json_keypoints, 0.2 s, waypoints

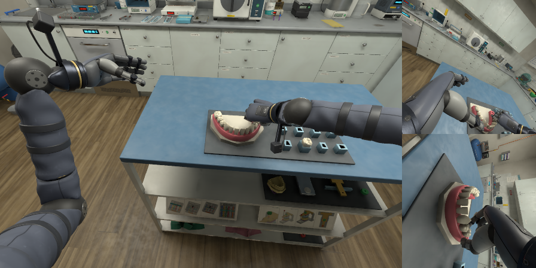R 651 -148 68, 57 -24 -79, 38 92 0, 17, tips 15 24 124, 15 67 126, 7 44 64, -10 42 56, -22 41 52. L 567 210 289, 26 -90 -35, -96 -29 5, 96, tips 15 12 123, 21 -106 124, 4 -106 125, -13 -107 122, -28 -104 102. Camera 131 8 523, 69 7 -72, 10 -100 0
{"right": {"points": [582.8, -119.9, 162.2, 644.3, -165.2, 67.8, 658.5, -131.0, 67.9], "thumb": [15.3, 23.9, 124.3], "index": [15.2, 67.4, 125.6], "middle": [6.8, 44.3, 63.5], "ring": [-9.9, 42.4, 56.4], "little": [-21.8, 41.3, 51.6]}, "left": {"points": [536.0, 318.8, 331.0, 511.4, 193.6, 292.5, 622.2, 227.3, 286.5], "thumb": [15.0, 12.0, 123.1], "index": [21.1, -105.6, 124.2], "middle": [4.0, -106.2, 125.3], "ring": [-12.6, -106.9, 121.5], "little": [-28.1, -104.4, 102.2]}}

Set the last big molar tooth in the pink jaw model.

{"right": {"points": [582.8, -119.2, 162.3, 643.7, -166.2, 68.1, 659.0, -130.3, 68.2], "thumb": [15.0, 23.4, 124.3], "index": [15.2, 70.3, 125.6], "middle": [5.8, 43.3, 72.5], "ring": [-9.9, 40.4, 63.4], "little": [-20.8, 39.3, 57.6]}, "left": {"points": [536.1, 318.7, 331.2, 511.1, 193.6, 292.6, 622.0, 227.1, 286.7]}}
